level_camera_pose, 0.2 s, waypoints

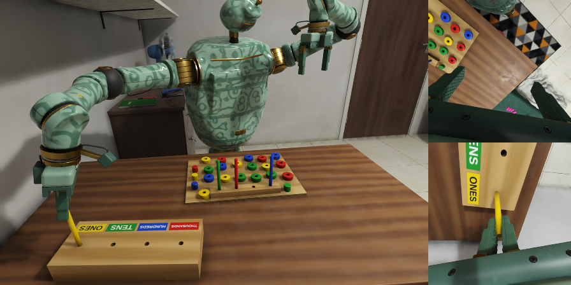R -337 329 400, -23 97 -10, 37 -1 -93, 9. L 353 139 899, 1 100 0, 87 0 49, 110. Camera 477, -2 42 91, 100 5 0
R416582350477597490537499407009 L588535475501600500587500549110

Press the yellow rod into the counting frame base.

R416584350477597490537499407000
